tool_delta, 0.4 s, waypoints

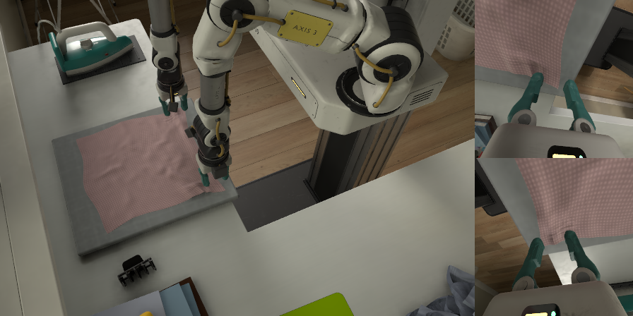R -164 905 793, 0 100 0, -92 0 -40, 33. L -49 905 570, 0 100 0, 92 0 40, 33. Camera 956, 1 82 57, 100 -1 0

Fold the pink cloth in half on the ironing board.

R500500485499500500500 L501482484500500500500
